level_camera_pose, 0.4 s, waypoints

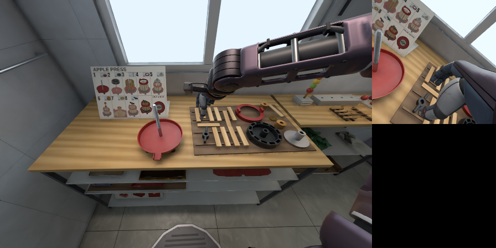R 51 273 344, -11 99 0, -3 0 100, 52, tips 13 7 104, 20 71 105, 5 72 105, -9 34 55, -18 33 50. Base. Camera 525, 0 70 71, 100 0 0
R513568336489599500497500600052t500500500i500500500m500500500r500500500l500500500 B500500500

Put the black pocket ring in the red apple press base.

R536578342480598500497500600040t500504500i500497500m500497500l501500500
